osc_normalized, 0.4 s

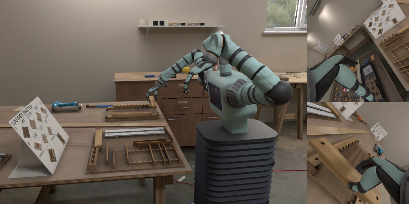R 405 -533 905, 0 1 -100, 100 0 0, 31, tips 14 17 104, 20 61 105, 6 61 105. L 342 373 1201, 0 0 -100, -94 -34 0, 81, tips 13 10 103, 18 -89 104, 3 -90 105. Base. Camera 643 1359 1441, -13 -95 -28, -99 13 0

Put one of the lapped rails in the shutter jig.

[-0.014, -0.032, -0.165, 0.000, 0.000, 0.000, 0.59, 0.000, 0.000, 0.000, 0.000, 0.000, 0.000, 0.000, 0.000, 0.000, 0.001, -0.002, 0.000, 0.000, 0.000, 0.000, -1.00, 0.000, 0.000, 0.000, 0.000, 0.000, 0.000, 0.000, 0.000, 0.000, 0.000, 0.000, 0.000]
